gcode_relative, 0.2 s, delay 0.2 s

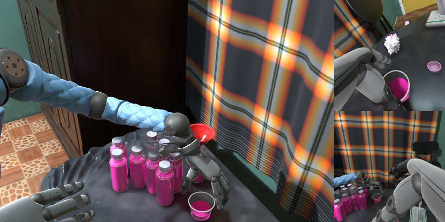R 485 -80 389, -8 75 -66, 84 41 36, 96, tips 17 -13 122, 29 106 123, 6 107 125, -18 107 121. L 694 301 75, -4 -17 -98, -98 21 0, 96, tips 17 12 122, 29 -106 124, 6 -106 125, -18 -106 121. Camera 747 -378 791, -19 82 -53, 97 23 0

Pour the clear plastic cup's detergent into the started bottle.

T2 G91 G1 X-0.4 Y-1.4 Z-11.2 A0.0 B0.0 C0.0 S75.7
T2 M100 (thumb) 0.1 -3.9 1.0
T2 M100 (index) -0.5 8.5 0.1
T2 M100 (middle) 0.0 9.3 0.0
T2 M100 (ring) 0.4 8.4 0.0
